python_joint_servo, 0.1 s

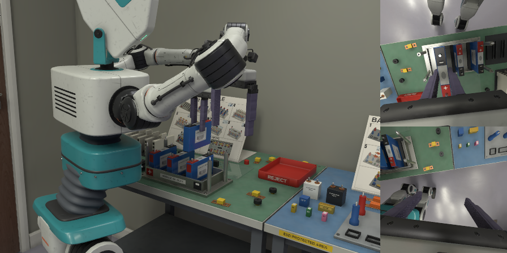R joints -2 116 32 122 -52 99 -137, 297 -325 1129, 0 0 -100, 0 -100 0, 128. L joints 108 9 -91 86 -72 94 -85, 425 -16 1043, -1 1 -100, -29 96 1, 27. Torso joints 360. Base. Camera -478 -1123 1399, 60 76 -24, 79 -61 3
right.servo_j([-0.028, 2.028, 0.563, 2.132, -0.900, 1.723, -2.387])
right.gripper.move(0.128)
left.servo_j([1.885, 0.160, -1.585, 1.508, -1.257, 1.635, -1.488])
left.gripper.move(0.027)
torso.move(0.360)
base.move(0.000, 0.000, 0.000)

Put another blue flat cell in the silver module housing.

right.servo_j([-0.026, 2.025, 0.562, 2.136, -0.900, 1.723, -2.385])
left.servo_j([1.881, 0.024, -1.594, 1.339, -1.267, 1.628, -1.523])
left.gripper.move(0.000)
